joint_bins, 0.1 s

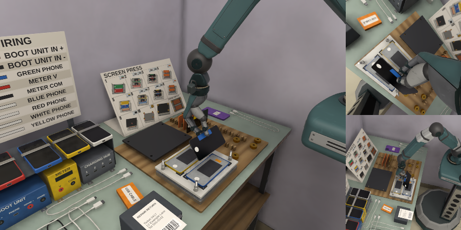R joints -32 37 111 35 22, 401 247 162, -62 -13 -77, 76 13 -63, 0, tips 15 39 124, 24 52 125, 6 52 125. Torso joints 742. Base. Camera -31 735 563, 69 -56 -46, -63 -78 1

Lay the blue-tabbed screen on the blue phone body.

125 136 124 127 130 0 128 128 128 128 128 128 128 128 128 128 128 128 128
